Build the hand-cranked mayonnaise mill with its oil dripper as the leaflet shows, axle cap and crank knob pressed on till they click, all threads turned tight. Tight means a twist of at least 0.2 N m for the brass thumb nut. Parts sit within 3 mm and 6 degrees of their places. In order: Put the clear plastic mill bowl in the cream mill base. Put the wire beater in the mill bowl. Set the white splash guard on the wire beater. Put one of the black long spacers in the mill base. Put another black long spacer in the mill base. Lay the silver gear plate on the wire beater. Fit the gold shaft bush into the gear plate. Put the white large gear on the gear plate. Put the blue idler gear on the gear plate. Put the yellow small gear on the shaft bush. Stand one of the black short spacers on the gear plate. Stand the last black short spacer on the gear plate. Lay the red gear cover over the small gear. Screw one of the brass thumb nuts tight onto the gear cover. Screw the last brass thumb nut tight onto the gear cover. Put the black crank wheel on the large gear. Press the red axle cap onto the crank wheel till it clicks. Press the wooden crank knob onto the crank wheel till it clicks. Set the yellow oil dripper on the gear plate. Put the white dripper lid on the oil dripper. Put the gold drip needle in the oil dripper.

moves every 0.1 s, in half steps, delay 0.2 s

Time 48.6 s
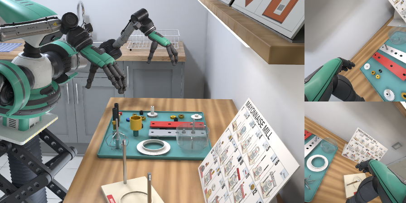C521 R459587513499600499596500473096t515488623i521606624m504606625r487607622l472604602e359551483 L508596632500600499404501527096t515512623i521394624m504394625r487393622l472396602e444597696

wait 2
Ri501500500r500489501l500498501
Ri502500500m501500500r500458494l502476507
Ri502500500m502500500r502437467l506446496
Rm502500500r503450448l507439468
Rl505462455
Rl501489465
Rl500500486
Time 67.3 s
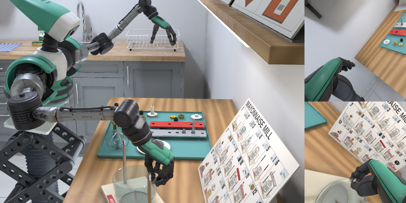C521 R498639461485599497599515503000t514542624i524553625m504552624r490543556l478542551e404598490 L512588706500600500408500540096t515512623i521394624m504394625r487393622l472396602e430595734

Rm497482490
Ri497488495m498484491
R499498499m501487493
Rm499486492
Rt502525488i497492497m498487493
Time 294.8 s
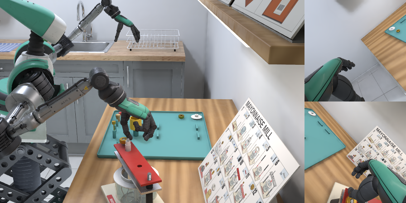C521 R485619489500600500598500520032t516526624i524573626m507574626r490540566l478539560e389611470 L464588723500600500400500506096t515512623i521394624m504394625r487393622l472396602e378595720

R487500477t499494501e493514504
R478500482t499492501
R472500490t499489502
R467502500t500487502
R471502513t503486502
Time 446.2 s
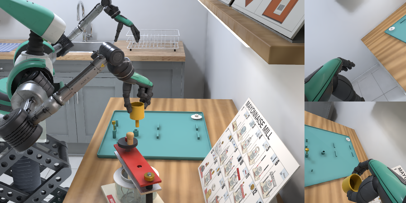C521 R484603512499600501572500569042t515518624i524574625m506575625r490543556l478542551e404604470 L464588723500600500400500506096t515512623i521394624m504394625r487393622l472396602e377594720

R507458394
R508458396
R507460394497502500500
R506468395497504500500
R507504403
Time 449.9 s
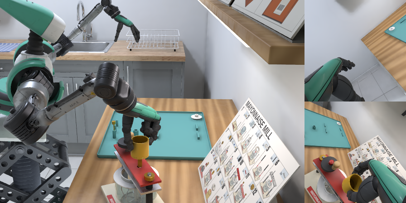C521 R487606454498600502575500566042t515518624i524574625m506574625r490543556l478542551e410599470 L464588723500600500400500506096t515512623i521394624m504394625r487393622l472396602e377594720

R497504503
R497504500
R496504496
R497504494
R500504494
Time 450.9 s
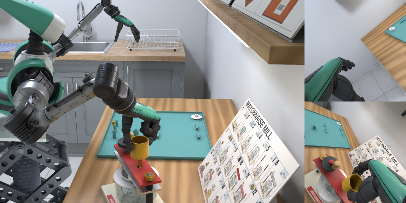C521 R487606454499600502575499566042t515518624i524574625m506574625r490543556l478542551e410599470 L464588723500600500400500506096t515512623i521394624m504394625r487393622l472396602e377594720

R499504501
R497506500
R499508499i500493499m499494499
hold
hold
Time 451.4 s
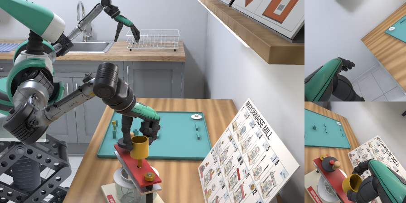C521 R487606454499600502575500566042t515518624i524574625m506574625r490543556l478542551e410599470 L464588723500600500400500506096t515512623i521394624m504394625r487393622l472396602e377594720

R501500499
R500492500
R501492501
hold
hold
hold
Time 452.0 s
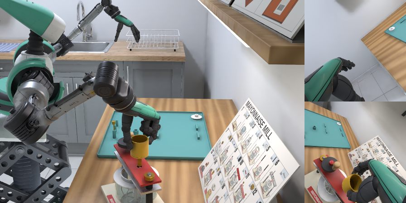C521 R487606454498600502575500566041t515518624i524574625m505575625r490543556l478542551e410599470 L464588723500600500400500506096t515512623i521394624m504394625r487393622l472396602e377594720

R499502499497500500500
R499506499e499506501
R499506499497500500500e499508501
R500506500e499506501
R501504499e503500503
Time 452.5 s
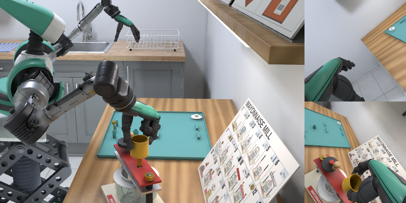C521 R487606454498600501575501566041t515518624i524574625m505575625r490543556l478542551e410599470 L464588723500600500400500506096t515512623i521394624m504394625r487393622l472396602e377594720

R503502497
R503502500
R500504503
R498502504
R497502503
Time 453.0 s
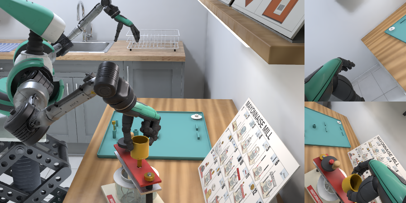C521 R487606454498600500575501566041t515518624i524574625m505575625r490543556l478542551e410600471 L464588723500600500400500506096t515512623i521394624m504394625r487393622l472396602e377594720

R496502498
R496502496
R497504494
R500504494
hold
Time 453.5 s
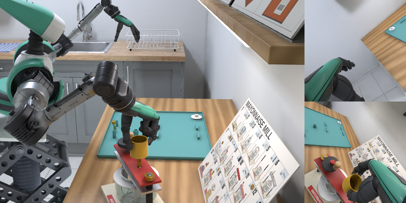C521 R486606455498600500575501566041t515518624i524574625m505575625r490543556l478542551e410600470 L464588723500600500400500506096t515512623i521394624m504394625r487393622l472396602e377594720

R503502497
R504502499
hold
R501502501
R499502501
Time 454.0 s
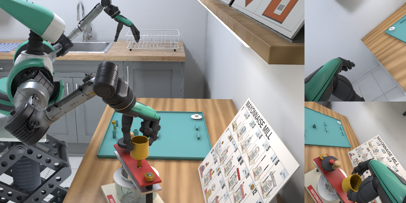C521 R487606454498600500575501566041t515518624i524574625m505575625r490543556l478542551e410600471 L464588723500600500400500506096t515512623i521394624m504394625r487393622l472396602e377594720

R497506500t500514498m501494499
R497508500
hold
hold
hold
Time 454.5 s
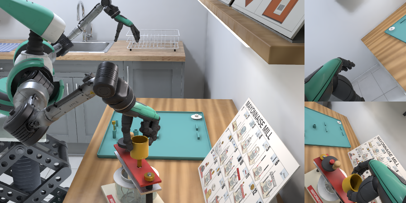C521 R486606454499600500575501566041t515518624i524574625m506575625r490543556l478542551e410600470 L464588723500600500400500506096t515512623i521394624m504394625r487393622l472396602e377594720

R500498497
R500492500
R499492501
R499494501
hold
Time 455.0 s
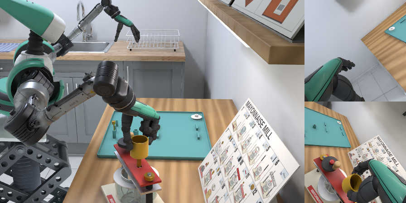C521 R487606454498600500575501566041t514518624i525574625m506575625r490543556l478542551e410600471 L464588723500600500400500506096t515512623i521394624m504394625r487393622l472396602e377594720

hold
R500502500497500500500
R501506499496500498500
R501508499
R500506500
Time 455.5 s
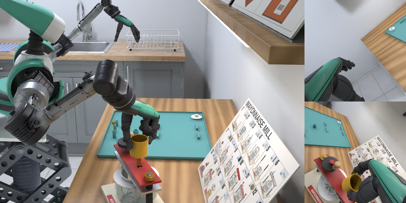C521 R486606454498600499575502566041t514518624i525574625m506575625r490543556l478542551e410600471 L464588723500600500400500506096t515512623i521394624m504394625r487393622l472396602e377594720

R500502500
R501500499
R503500500t502514497m500493498
R500500503
hold
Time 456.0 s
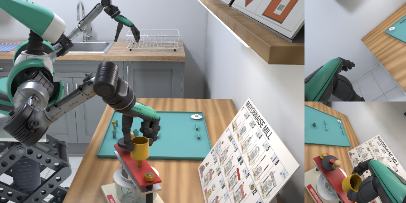C521 R487607454499600498575502566041t514518624i525574625m506575625r490543556l478542551e409600470 L464588723500600500400500506096t515512623i521394624m504394625r487393622l472396602e377594720

R494498503
hold
R496500498
R497500494
hold
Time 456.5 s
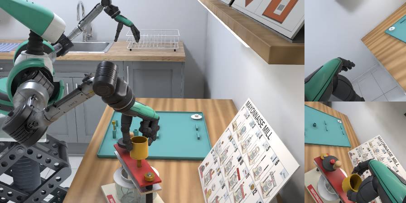C521 R486607455499600498575502566041t515518624i525574625m506575625r490543556l478542551e409601470 L464588723500600500400500506096t515512623i521394624m504394625r487393622l472396602e377594720

R502498496
R503498497
R504500499
R503500503
hold
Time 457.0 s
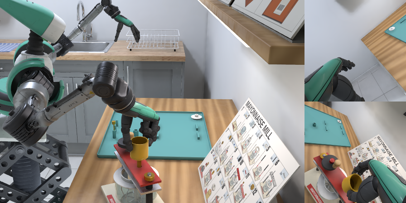C521 R487607454499600499575502566041t515518624i525574625m506575625r490543556l478542551e409600470 L464588723500600500400500506096t515512623i521394624m504394625r487393622l472396602e377594720

R497500503
hold
R497504500
hold
hold
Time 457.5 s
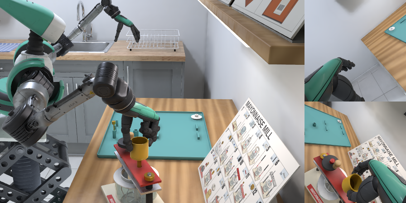C521 R486607454499600498575502566041t515518624i525574625m506575625r490543556l478542551e409600470 L464588723500600500400500506096t515512623i521394624m504394625r487393622l472396602e377594720

hold
hold
Rt501514498i498492499
hold
hold
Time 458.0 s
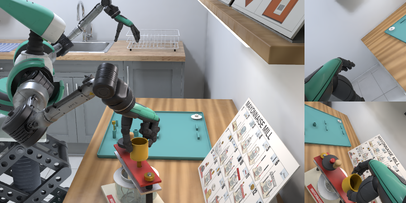C521 R486607454499600498575502566041t515518624i525574625m506575625r490543556l478542551e409601470 L464588723500600500400500506096t515512623i521394624m504394625r487393622l472396602e377594720

R500506500
R501516501501500499500
R500522500
R500520500501500499500
R500518500
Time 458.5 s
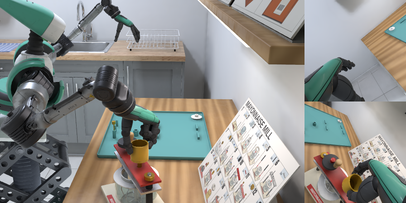C521 R487610454499600499575501566041t515518624i524574626m506575625r490543556l478542551e408601470 L464588723500600500400500506096t515512623i521394624m504394625r487393622l472396602e377594720

R500514500
R500512500
R500512500
R500510500
hold
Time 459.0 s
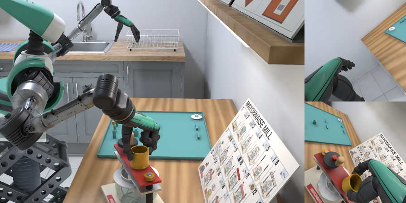C521 R487614454500600499575501566041t515518624i524574626m506575625r490543556l478542551e406603470 L464588723500600500400500506096t515512623i521394624m504394625r487393622l472396602e377594720

hold
Rt500510499i499495499m500495499
Rt500503500i500498500m500499500
Rt500499500i500501500m500501500
Rt500499500i500502500m500502500
Rt500498500i500502500m500502500
Rt500498500i500503500m500502500
Rt500494500i500507500m500506500r500499502l500499501
R499500501t500495500r500499504l500498504
Rt500497500r500497505l501498506
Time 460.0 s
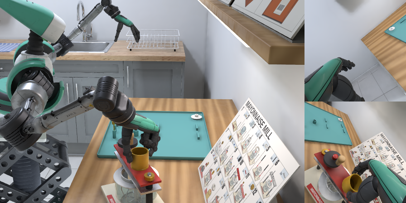C521 R487615454500600499575501566047t515515625i524577626m506577625r490543556l478542551e405603470 L464588723500600500400500506096t515512623i521394624m504394625r487393622l472396602e377594720

Rm501501500r500499506
hold
Rr500501503l500500502
Rr500500502
Rr500500502l500500502
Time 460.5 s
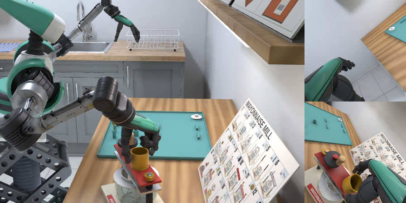C521 R486615454500600499575501566057t515511625i524583626m506582625r490540563l479539557e405603470 L464588723500600500400500506096t515512623i521394624m504394625r487393622l472396602e377594720

hold
R500496500r500500501
R500484500
R500472500
R500468500
R500472500
R500484500
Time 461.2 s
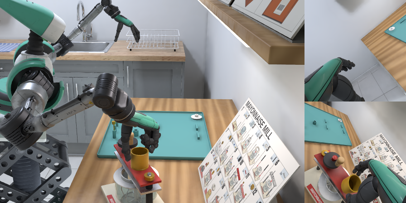C521 R487612454500600499575500566057t515511625i524583626m507582625r490540566l479539559e406602470 L464588723500600500400500506096t515512623i521394624m504394625r487393622l472396602e377594720

hold
hold
R500498503
R505494517t500506500i500494500m500494500
R514490536t500512500i500489500m500488500
R524490562t500512500i500488500m500488500
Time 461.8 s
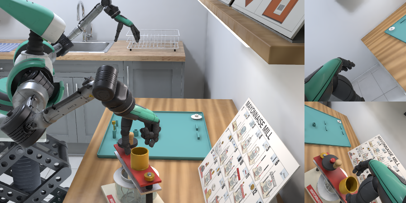C521 R487608454500600499575501566057t515511625i524583626m507582625r490540566l479539559e408601470 L464588723500600500400500506096t515512623i521394624m504394625r487393622l472396602e377594720

R531492582500502500500t500511500i500488500m500488500e505504503
R534502598t500508500i500493500m500495500e504508502
R538512605501502499500t500504500i500495500m500496500
R540522607t500500499
R538526605503502500500t500505499i499496499m500496499r500500499
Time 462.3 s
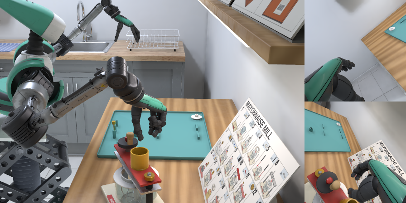C521 R492607468500600499576501565028t515524625i524568626m507567625r490540566l479539559e409602470 L464588723500600500400500506096t515512623i521394624m504394625r487393622l472396602e377594720

R540530604t500502500i500500499m500499500r500500501
R540530604i500501500
R538530605r500500501
R537530604501502499500m500501500
R538530603
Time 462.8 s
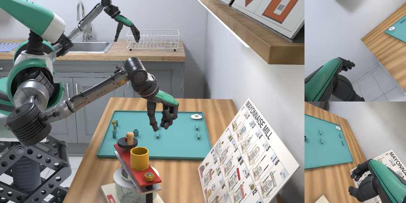C521 R503613498499600499577501564020t515529624i524564625m507564625r490540566l479539559e412600471 L464588723500600500400500506096t515512623i521394624m504394625r487393622l472396602e377594720

R540530604501502499500
R538530605501502499500
R540530604501502499500
R540530604501502499500
R540530604e562474533
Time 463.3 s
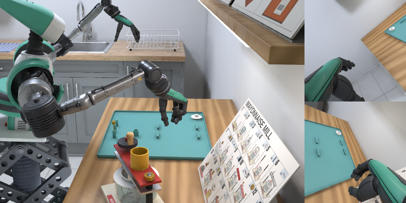C521 R513621524499600499577501563021t515529624i524565626m507565625r490540566l479539559e422595474 L464588723500600500400500506096t515512623i521394624m504394625r487393622l472396602e377594720

R540530604501502499500e564472542
R540528604e566474546
R540532604e568480555
R540530604500502500500e566482562
R543528604
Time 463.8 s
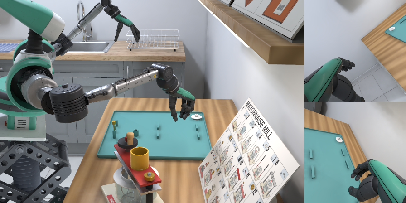C521 R523629551499600500578501562021t515529624i524565626m507565625r490540566l479539559e439588484 L464588723500600500400500506096t515512623i521394624m504394625r487393622l472396602e377594720

R540528604500502497500
R540528604500502497500
R540528604
R541530606501504499500e551498596
R541530606
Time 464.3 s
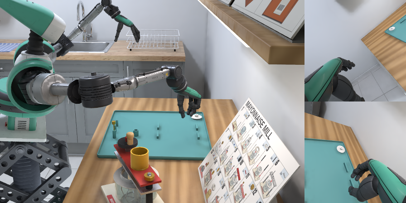C521 R532636575499600500579501561021t515529624i524565626m507565625r490540566l479539559e455585502 L464588723500600500400500506096t515512623i521394624m504394625r487393622l472396602e377594720

R543528604
R541530603
R539528597500502497500
R534526585
R525518564
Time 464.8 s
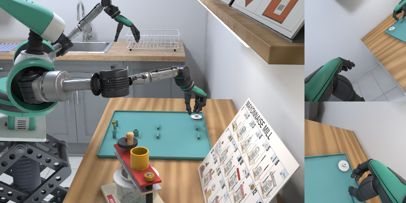C521 R543644604499600500580501560021t515529624i524565626m507565625r490540566l479539559e466588528 L464588723500600500400500506096t515512623i521394624m504394625r487393622l472396602e377594720

R517512543
R510504520
R504502507501502499500
hold
hold
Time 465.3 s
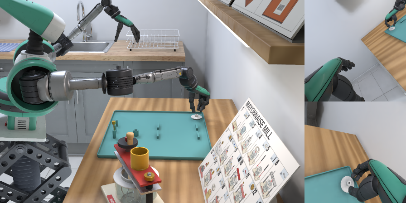C521 R548649619499600500580501560021t515529624i524565626m507565625r490540566l479539559e468593547 L464588723500600500400500506096t515512623i521394624m504394625r487393622l472396602e377594720

hold
hold
R499512501
R498524504
R498530504e500508506
R499526501e501504504
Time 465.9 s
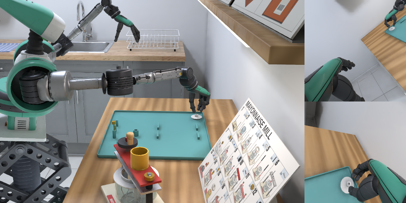C521 R549649619500600500581500559021t515529624i524565626m507565625r490540566l479539559e468593547 L464588723500600500400500506096t515512623i521394624m504394625r487393622l472396602e377594720

R499516499
hold
hold
hold
Rt500499500
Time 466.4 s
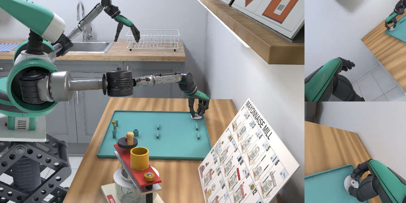C521 R548654620500600500581500559021t515529624i524565626m507565625r490540566l479539559e468595548 L464588723500600500400500506096t515512623i521394624m504394625r487393622l472396602e377594720

hold
Rt500505500i500494500m500495500
Rt500504500
R500502500t500505500i500494500m500495500
Rt500505500i500494500m500495500
Rm499500500
Rt500501499i499497499m500499499
